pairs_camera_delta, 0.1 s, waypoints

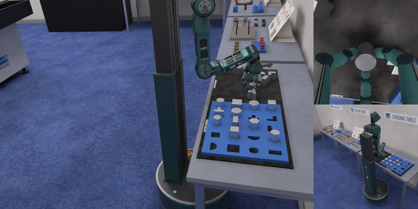R 566 -115 1696, 10 85 51, -54 48 -69, 34, tips 0 -25 152, 22 13 153, -22 13 152. Base. Camera 1708, -10 -85 -51

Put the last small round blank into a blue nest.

position x=+0 y=+0 z=+0 rotation rx=+0.0 ry=+0.0 rz=+0.2 grip=-17 thumb thumb_x=+0 thumb_y=+16 thumb_z=-8 index index_x=-20 index_y=-11 index_z=-11 middle middle_x=+20 middle_y=-12 middle_z=-11 | base forward=+1 left=+0 turn_left=+0.0
